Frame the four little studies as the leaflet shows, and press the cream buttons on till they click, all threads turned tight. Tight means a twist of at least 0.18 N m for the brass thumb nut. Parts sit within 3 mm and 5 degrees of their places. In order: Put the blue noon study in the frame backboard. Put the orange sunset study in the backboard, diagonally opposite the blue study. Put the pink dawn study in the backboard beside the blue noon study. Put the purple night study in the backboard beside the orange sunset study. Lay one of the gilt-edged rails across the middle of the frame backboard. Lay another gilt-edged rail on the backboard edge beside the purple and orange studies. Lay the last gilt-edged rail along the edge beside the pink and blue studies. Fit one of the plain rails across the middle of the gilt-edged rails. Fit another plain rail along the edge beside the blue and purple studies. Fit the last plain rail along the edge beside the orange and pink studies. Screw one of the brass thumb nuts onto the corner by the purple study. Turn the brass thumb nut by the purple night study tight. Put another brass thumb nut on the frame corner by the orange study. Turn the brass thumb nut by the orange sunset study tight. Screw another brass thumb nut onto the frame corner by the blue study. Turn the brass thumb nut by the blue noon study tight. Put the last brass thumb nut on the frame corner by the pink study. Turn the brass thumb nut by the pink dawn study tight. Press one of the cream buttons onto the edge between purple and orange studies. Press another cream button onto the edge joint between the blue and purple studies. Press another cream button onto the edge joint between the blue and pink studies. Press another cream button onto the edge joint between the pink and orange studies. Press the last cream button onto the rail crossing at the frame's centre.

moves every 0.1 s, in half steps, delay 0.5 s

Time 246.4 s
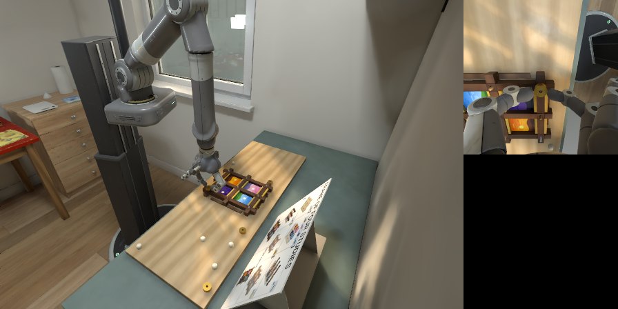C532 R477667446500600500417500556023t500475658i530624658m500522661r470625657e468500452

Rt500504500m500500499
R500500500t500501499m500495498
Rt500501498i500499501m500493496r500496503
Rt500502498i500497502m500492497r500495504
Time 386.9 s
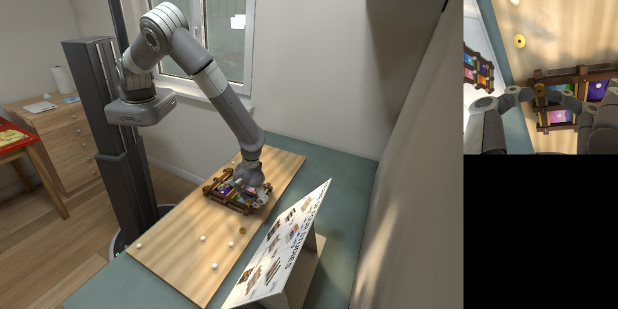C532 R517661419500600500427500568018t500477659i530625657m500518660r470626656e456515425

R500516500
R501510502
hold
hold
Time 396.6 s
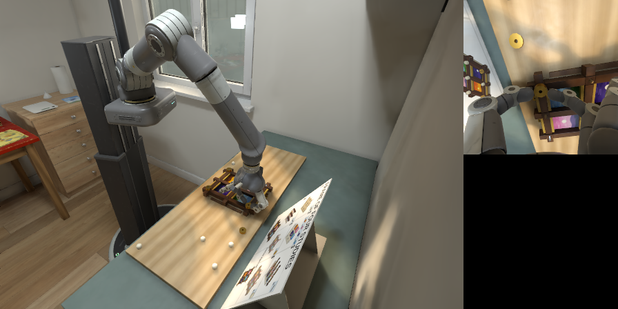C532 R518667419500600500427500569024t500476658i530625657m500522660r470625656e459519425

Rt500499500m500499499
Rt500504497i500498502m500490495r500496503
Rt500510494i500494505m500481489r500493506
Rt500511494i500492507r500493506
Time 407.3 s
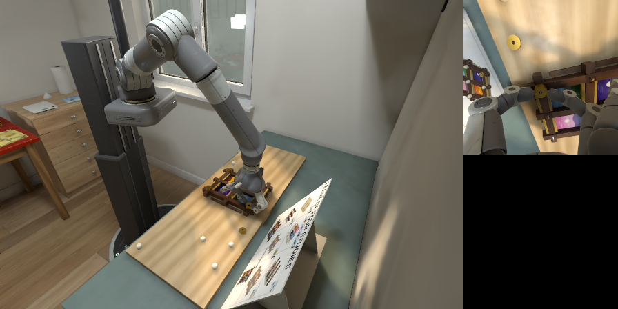C532 R518667419500600500430500571024t500476658i530625656m500522660r470625657e459519425

Rm500495500
Rt500499499m500495500
Rt500504497i500497503m500491496r500497503
Rt500508495i500493506m500486492r500493506
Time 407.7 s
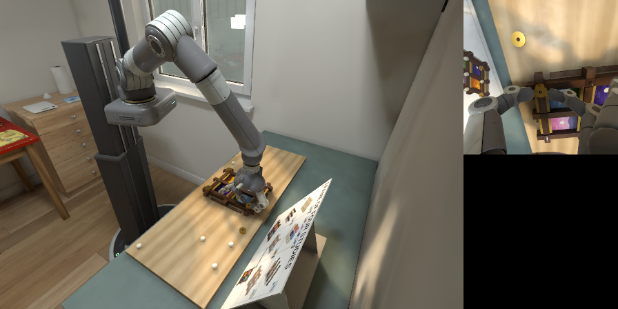C532 R518667419500600500426500568024t500476658i530625656m500522660r470625657e459519425

Rt500507496i500493506m500490494r500493506
Rt500509496i500494505m500488494r500492506
Rt500509495i500493505m500487493r500492506
Rt500510495m500486493r500493505
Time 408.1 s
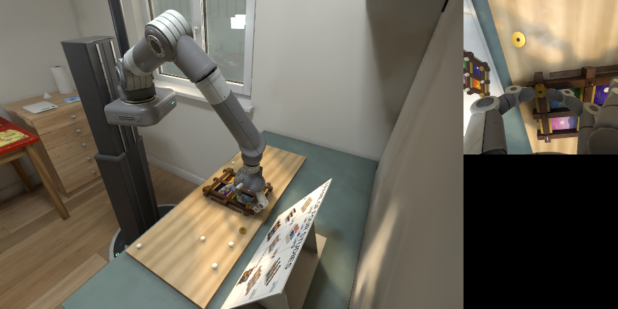C532 R518667419500600500427500568018t500478659i530625656m500519661r470625657e459519425

Ri500494504m500485492r500493505
Ri500508494r500508494
Ri500513490r500513489
Ri500512490r500513490
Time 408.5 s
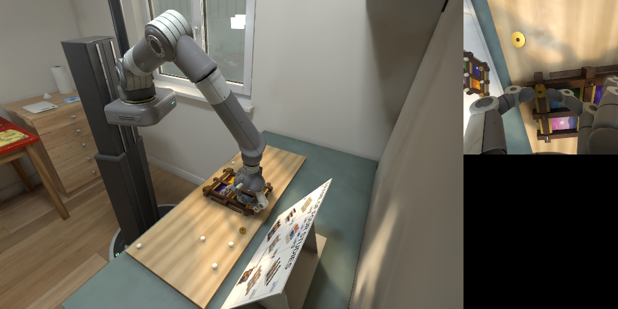C532 R518667419500600500427500568017t500478658i530618663m500519660r470616664e459519425

Rr500508493
hold
Rr500501499
Rr500505495
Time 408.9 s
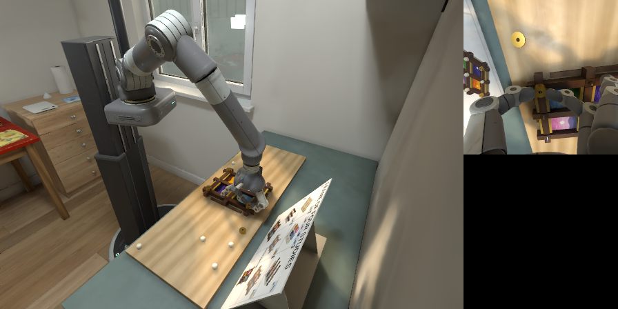C532 R518667419500600500427500568017t500478658i530617663m500519660r470615665e459519425

hold
hold
hold
R500500500500528500500
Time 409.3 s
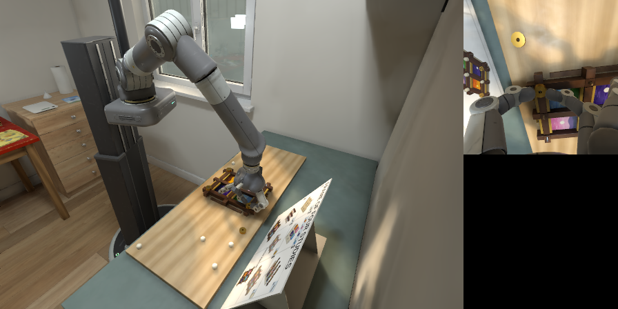C532 R518667419500600500427500568017t500478658i530626656m500519660r470623658e459519425

R500500500502558499500
R500500500500584500500
R500500500500600500500
R502500499500608500500
R502500499500608500500
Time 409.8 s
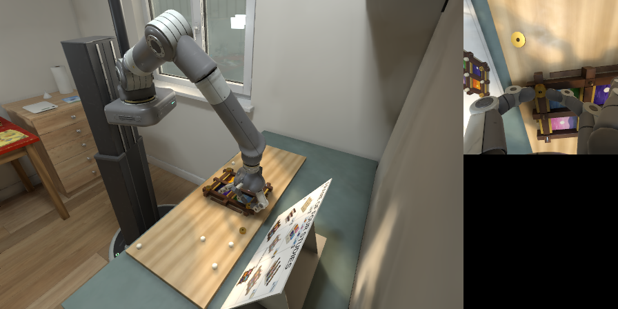C532 R518667419500600500428500570017t500478658i530626656m500519660r470625656e459519425

R499500498500608500500
R499500498500610500500
R499500498500610500500
R499500498500608500500
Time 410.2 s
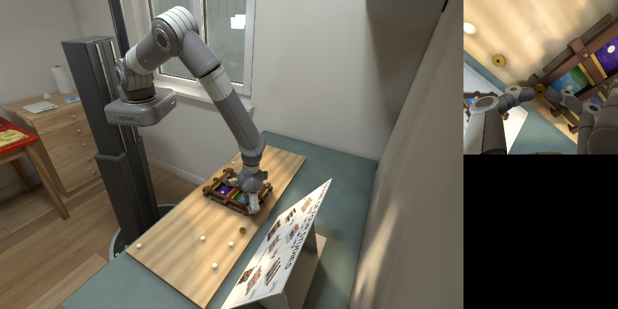C532 R518667419501600500488500599017t500478658i530626656m500519660r470625656e462517429

R499500498500608500500
R499500498500608500500
R499500498500608500500
R499500498500608500500
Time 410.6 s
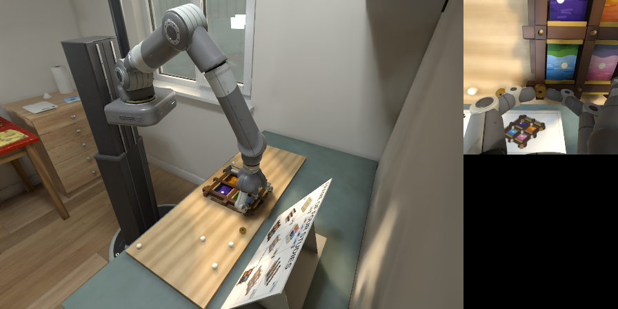C532 R518667419500600500566500575017t500478658i530626656m500519660r470626656e468514436

R499500498500608500500
R497500500500608500500
R497500500500608500500
R498500501500608500500
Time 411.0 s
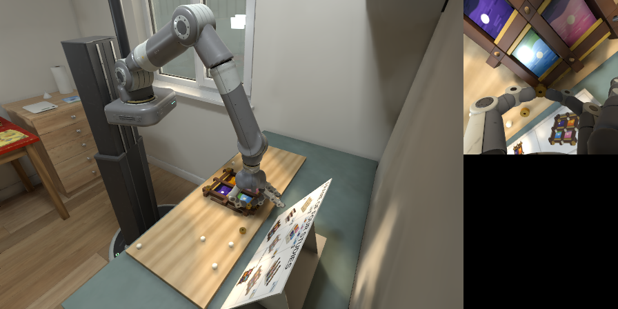C532 R519667419500600500600500502017t500478658i530626656m500519660r470626656e473514444

R498500501500608500500
R498500501500608500500
R498500501500608500500
R498500501500608500500
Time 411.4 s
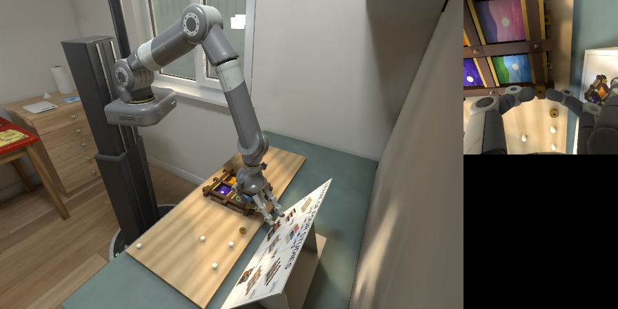C532 R519667419500600500568500427017t500478659i530626656m500519660r470626656e478514452

R500500503500608500500
R500500503500608500500
R500500503500608500500
R500500503500608500500
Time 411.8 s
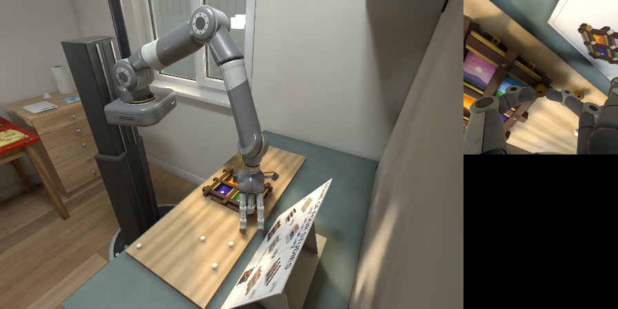C532 R518667419500600500491500400017t500478659i530626656m500519660r470626656e483515460

R501500502500608503500
R501500502501608502500
R501500502500608500500
R500500500498608501500
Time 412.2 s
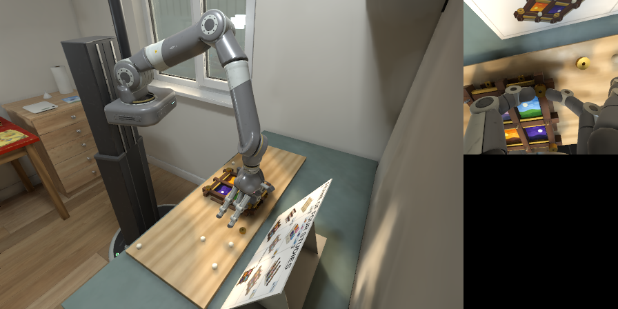C532 R518667419500600501420501439017t500478659i530626656m500519660r470626656e488519470

R500500500498608501500
R500500500500606500500
R500500500500590500500
R499500498500570500500
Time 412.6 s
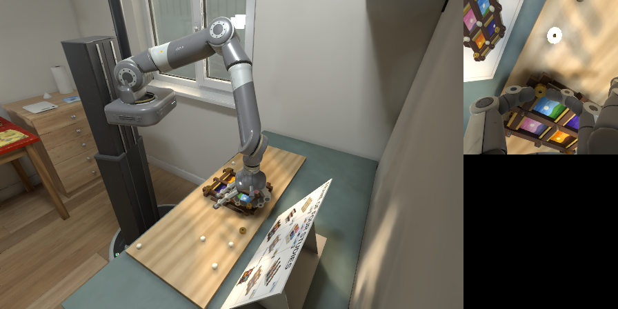C532 R518667419500600501402500518017t500478659i530626656m500519660r470626656e493525480

R499500498500538500500
hold
hold
hold
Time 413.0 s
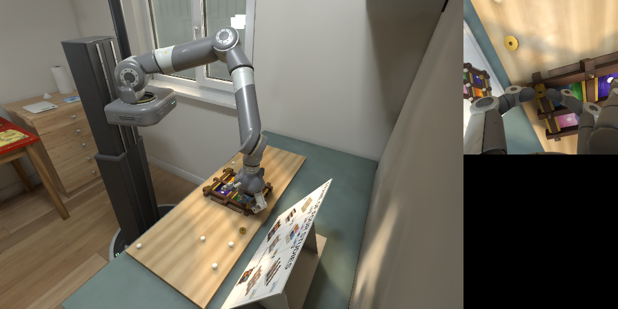C532 R518667419500600501445500584017t500478659i530626656m500519660r470626656e496533490

Rt500508496m500488494r500502498
Rt500503499m500495498r500501499
Rt500499500m500501500r500501500
Rt500498500m500502500
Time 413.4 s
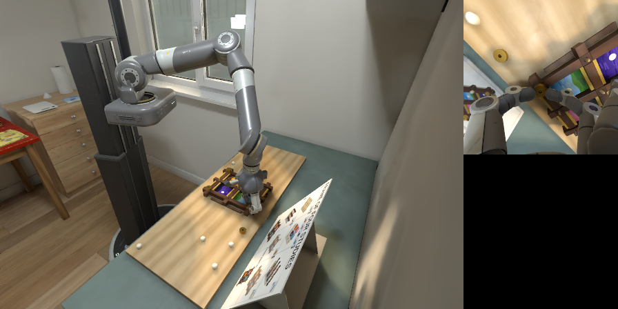C532 R518667419500600500467500594017t500478659i530626656m500519660r470626656e497536493

Rt500496500m500504500
Rm500503500
R501500502t500498500r500500501
Ri500499501
hold
Rt500501500
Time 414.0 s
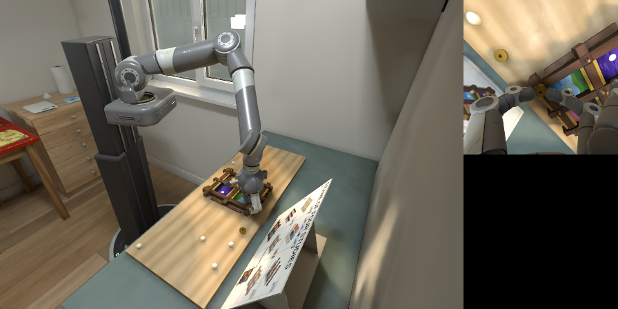C532 R518667419500600500467500594018t500478659i530626656m500519660r470625656e497536493

R500500500500498500500t500501499
R500500500500476500500
R500500500500448500500
R500500500500420500500
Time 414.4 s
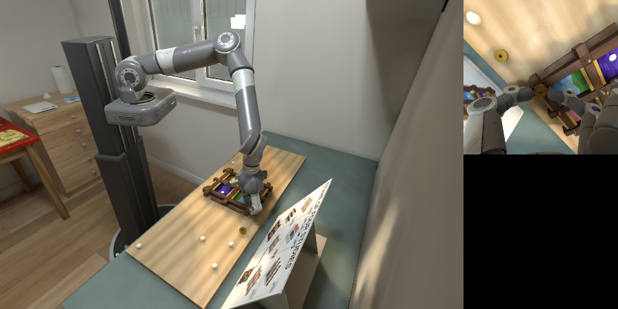C532 R518667419500600500467500594024t500475658i530626656m500522661r470626655e497536493

R500500500500400500500
R500498497500394500500
R500498500500392500500
R500500500500392500500
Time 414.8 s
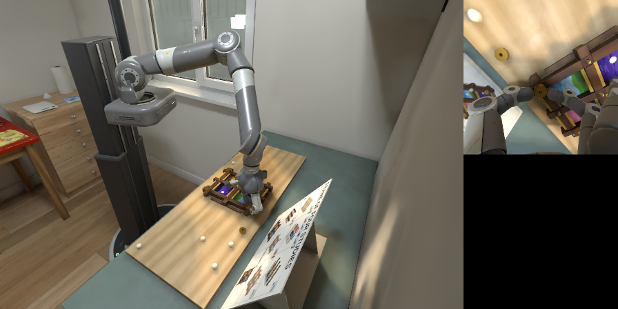C532 R518667419500600500460500591024t500476658i530625657m500522661r470625657e497535492

R500500500500392500500
R500500500500392500500
R498500501500390500500
R498498501500392500500
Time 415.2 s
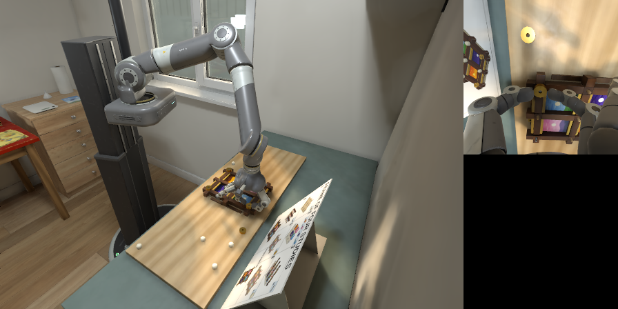C532 R518667419500600500410500543023t500476658i530625657m500522661r470625657e495529485

R500498500502394499500
R500500500501392502500
R500500500500392500500
R500500500500392500500
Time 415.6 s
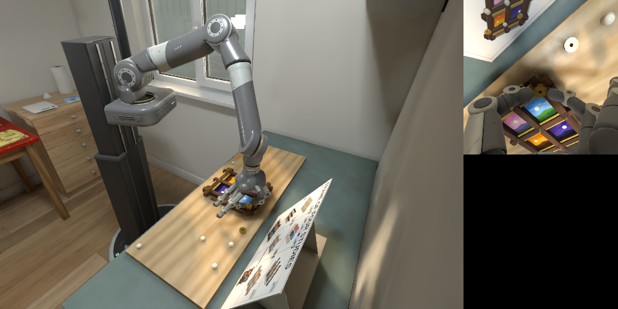C532 R518667419500600500407500462023t500476658i530625657m500522661r470625657e491522476

R499500498501392502500
R500500500501392502500
R500500500500392500500
R498498501502394499500
